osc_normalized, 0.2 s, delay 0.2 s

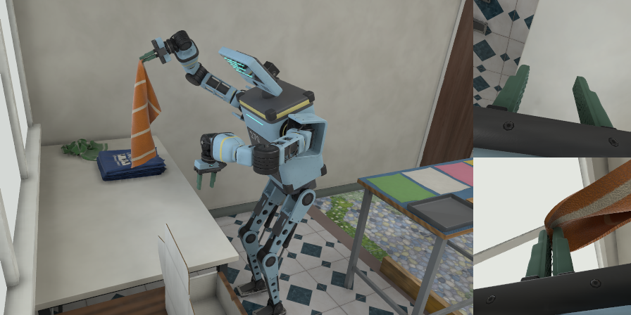R 603 -293 1445, 90 -12 -42, -42 7 -91, 4. L 446 141 971, 10 0 -100, 98 15 10, 55. Base. Camera 997 1517 1769, -41 -82 -40, -90 43 6

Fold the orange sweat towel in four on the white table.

[-0.011, 0.177, -0.031, -0.010, 0.001, 0.034, 1.00, 0.004, 0.094, -0.002, -0.002, 0.034, 0.055, -0.05, 0.000, 0.000, 0.000]
